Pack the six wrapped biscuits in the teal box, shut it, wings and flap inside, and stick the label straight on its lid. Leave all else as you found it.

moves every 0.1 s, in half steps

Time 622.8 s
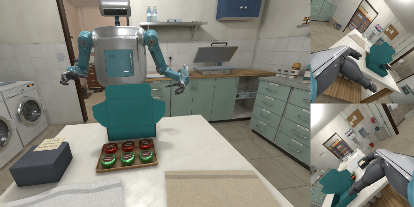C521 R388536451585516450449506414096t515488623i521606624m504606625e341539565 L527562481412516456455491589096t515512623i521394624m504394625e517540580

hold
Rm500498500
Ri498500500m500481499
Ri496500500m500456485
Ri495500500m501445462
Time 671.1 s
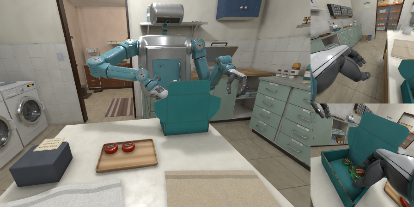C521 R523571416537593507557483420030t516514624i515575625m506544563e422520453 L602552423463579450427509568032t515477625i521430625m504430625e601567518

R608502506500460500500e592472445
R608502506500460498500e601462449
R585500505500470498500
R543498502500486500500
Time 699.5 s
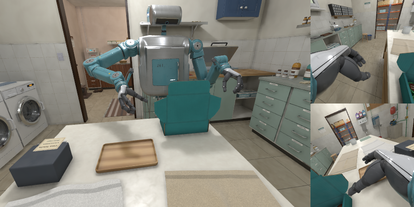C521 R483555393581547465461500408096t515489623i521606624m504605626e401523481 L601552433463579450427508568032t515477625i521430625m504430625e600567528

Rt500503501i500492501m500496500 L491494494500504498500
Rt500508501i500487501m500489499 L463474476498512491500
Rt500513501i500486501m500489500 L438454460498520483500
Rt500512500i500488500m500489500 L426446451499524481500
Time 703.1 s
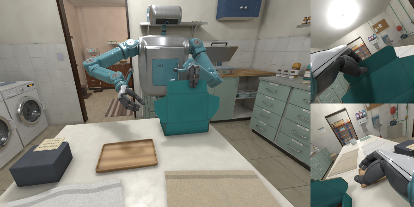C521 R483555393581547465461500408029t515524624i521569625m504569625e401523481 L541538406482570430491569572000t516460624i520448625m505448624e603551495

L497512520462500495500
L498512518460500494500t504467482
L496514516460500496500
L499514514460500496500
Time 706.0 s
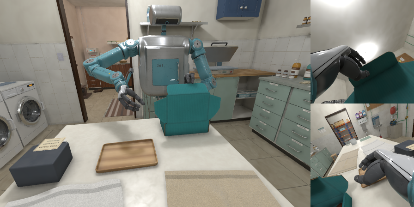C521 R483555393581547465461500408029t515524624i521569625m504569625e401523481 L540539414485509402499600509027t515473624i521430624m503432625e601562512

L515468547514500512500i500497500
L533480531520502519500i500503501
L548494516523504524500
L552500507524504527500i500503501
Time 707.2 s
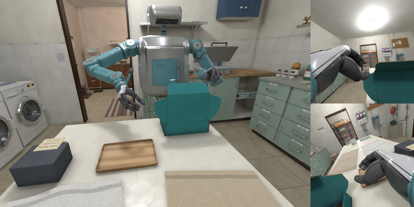C521 R483555393581547465461500408029t515524624i521569625m504569625e401523481 L568539422461543418453567557029t515475624i521431625m504431625e621557528

L548512491526504527500e550460498
L543516484526504527500e547458495
L539522477526504527500e536464488
L534528469524504527500e527470484
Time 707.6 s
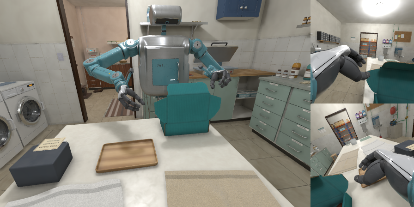C521 R483555393581547465461500408029t515524624i521569625m504569625e401523481 L577543418450548429444545570029t515475624i521431625m504431625e630548527

R504500499 L532534463524504527500
R509500498 L529534460526504527500
R513502499 L529534460526504527500
R512500501 L531534460526504527500
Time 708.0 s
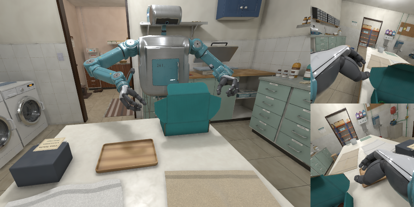C521 R485555393581547465461500408029t515524624i521569625m504569625e402524481 L582550410438549439440520578029t515475624i521431625m504431625e634543522

R510500500 L529536460526504529500
R510500500 L528532462524504527500
L518518476515502516500
L508506492
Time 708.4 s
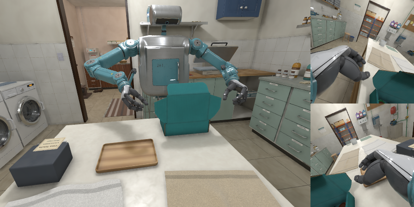C521 R486555393581547465461500408029t515524624i521569625m504569625e403524480 L587555404429547447441500580029t515475624i521431625m504431625e636537516

R500500500
hold
hold
hold
R521500497500490500500 L479500495500512500500
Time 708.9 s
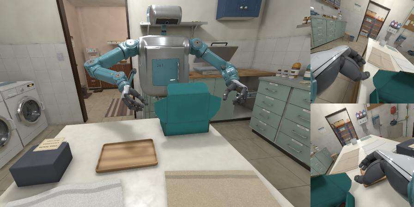C521 R486555393581547465461500408029t515524624i521569625m504569625e403524480 L587555404429547447440500580029t515475624i521431625m504431625e636537516

R543500494500478500500 L460500488500522500500
R551500494500478500500 L454498484500520500500
R550500498500484500500 L455500489502514500500
R549500504500488500500 L454500493500510500500
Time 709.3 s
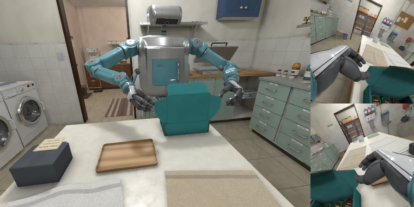C521 R496555392585547477473500404029t515524624i521569625m504569625e408524475 L578555402423547457451500587029t515475624i521431625m504431625e635535510

R544500505500492500500 L458500494500508500500e487500478
R528498503500496500500 L472500495e494498484
R510500500 Le500498494
hold
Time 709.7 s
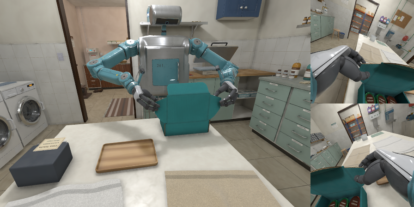C521 R502555393586547480477500403029t515524624i521569625m504569625e411524472 L572555401421547460454500589029t515475624i521431625m504431625e633535506

hold
hold
Rt500505500i500496500m500495500 Lt500497500i500505500m500505500
hold
Rt500505500i500496500m500495500 Lt500497500i500506500m500505500
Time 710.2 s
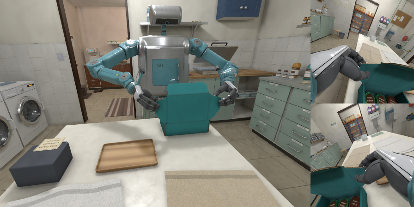C521 R502555393586547480477500403023t515528624i521566625m504565625e411524472 L572555401421547460454500589023t515473624i521435626m504435625e633535506

Rt500505500i500495500m500495500 Lt500497500i500506500m500505500
Rm500495500 Lt500497500i500506500m500505500
Rt500504500i500495500m500495500 Lt500497500i500506500m500505500
Rt500504500i500495500m500495500 Lt500497500i500506500m500505500
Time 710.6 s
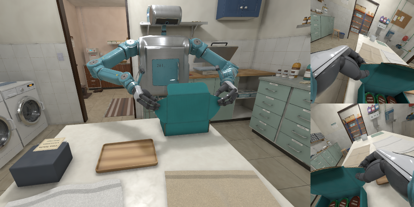C521 R502555393586547480477500403012t515533624i521561625m504560625e411524472 L572555401421547460454500589013t515469624i521442626m504440625e633535507

Rt500504500i500495500m500495500 Lt500497500i500506499m500505500
Rt500505500i500495500m500495500 Lt500496500i500506499m500505500
Rt500505500i500495500m500494500 Lt500496500i500504500m500505500
Rt499500500i500495500m500500499 Lt499496500m501501499
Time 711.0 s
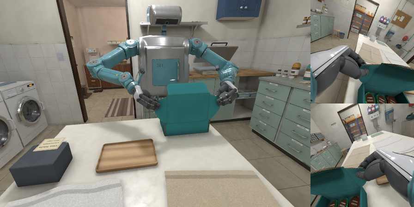C521 R502555393586547480477500403003t515537625i521555626m504555626e411524472 L572555401421547460454500589003t516465624i521448625m504446626e633535507

Rt500507497i500496498m500497498 Lt499496500m501499499
Rt502521491i499489494m501492495 Lt500495498i500505498m500504498
Rt504532484i499483490m501488494 Lt502482493i499513494m500509497
Rt505533483i499481489m501487493 Lt504471486i498521489m501513494
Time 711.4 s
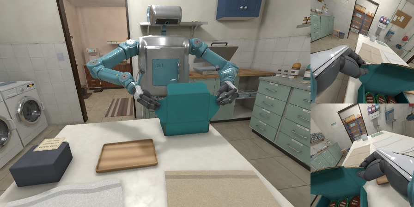C521 R503555393586547480477500403000t515540623i520552624m504555625e411524472 L572555401421547460455500589000t515463624i521451625m504447625e633535506

Rt505531484i499481490 Lt505468484i497521489m501512494
R499500504500508500500 L499500504500492500500t505468484i497521489m501512494
R499502512500524500500m500487493e505526512 L495500511500478500500
R500500518500536500500 L494500517500464500500i497522488
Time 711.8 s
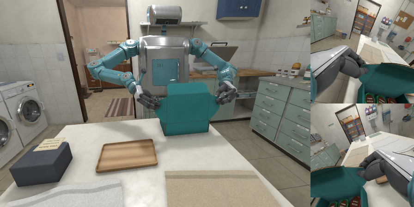C521 R502555394584547474470500405000t515541623i522551624m504555625e411527473 L571555402424547455449500586000t515461623i521451625m507448625e631539508

R501500519500540500500 L493500519500460500500
R506502518500540500500 L492500516500458500500
R508502518500540500500 L490502516500458500500m497513493
R509502523500540500500 L487502519500460500500
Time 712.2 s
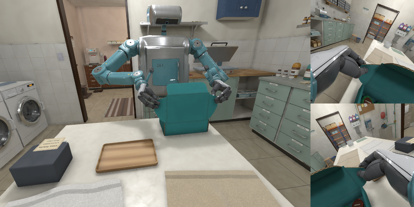C521 R502555397573547451444500417000t515540623i522551624m503555625e417536474 L570555405440547435426500568000t515462623i521451625m508448625e620552512

R512504526500538500500e551538492 L483502520500462500500
R516504527500534500500e556534491 L478502521500464500500
R520504526500530500500e560532492 L474504520500468500500t507469484m498514492
R524504527502528499500e564530493 L470504519500472500500
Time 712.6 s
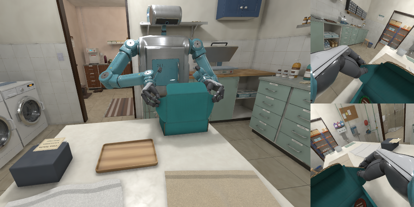C521 R504556401558547434425499434000t515541623i522551624m503554625e428543473 L568556409459547422412500547000t515461623i521451625m506447626e607560512

R529504524502526499500e567526494 L465504516500474500500
R532504520500522500500e567524496 L464504512500476500500
R535504517500518500500e564524500 L463504507500482500500m500511494
R533506515500512500500e556524506 L464506505500488500500
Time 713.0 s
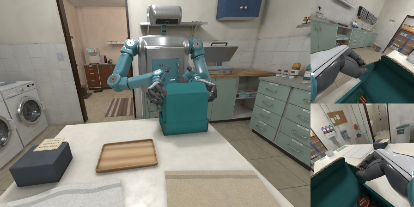C521 R508556405546546424414500448000t517540623i522552624m503552624e440548473 L563556412473547416405500530000t517462623i521450625m506450624e595563511

R532508514502508500500e547522510 L464510505500492500500
R526514521i497479489m501491495e534524519 L470514511502496500500
R517522529502498500500i498480490e517530531 L478522521
R513528532e507534539 L482528524502504500500
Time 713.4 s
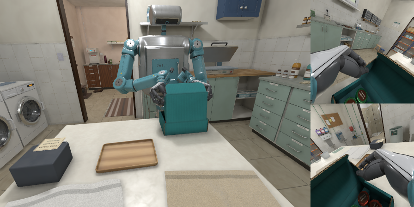C521 R510557408541546421411500454000t518540623i521554625m503551624e447554477 L560558415479546414403500524000t518462624i522449626m507450625e590565512

R511534532e504534542 L484532525
R510536527t502530484i499477488e500528539 L484536523
R508538525 L485538519
R507540522t501529485i499478489 L487540517
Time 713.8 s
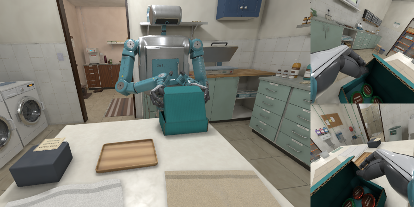C521 R510563414540546421411499454000t518541623i521554625m502552624e447559484 L559563421479546413403501524000t518462624i522449626m507450625e591567517

R508542518 L488544514
R509544515 L489544512
R507544512t499530484 L491544510e510502517
R506534510 L492536508
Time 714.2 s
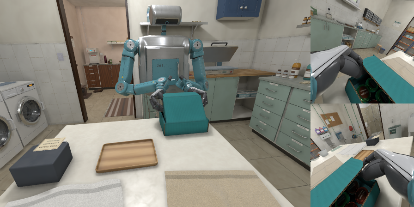C521 R509570418541546421411500454000t518540623i522554625m503551624e445561488 L559570424479546414403501524000t518462624i522449626m507450625e592568522

R507522504i497477488
hold
hold
hold
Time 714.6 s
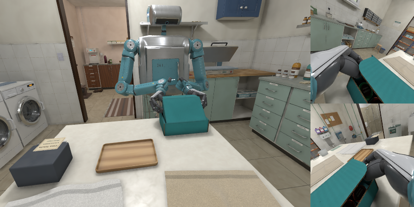C521 R509572419541546421411500454000t518540623i521554625m502551624e445562489 L559572425479546414403501524000t518462624i522449626m507450625e592568523

Rt499516494i499488495m501496498 L493506496504498501500t502473487i497520490m498508495
R508506500t501500500i500499500m500499500 L490506498504492501500t501477490i498517492m498507497
Rt500499500i500501500m500501500 L490506498502490500500t501479492i498516493m498505498
R508504502t500499500i500501500m500502500 L492506498502490500500t501481492i499515493m499502499
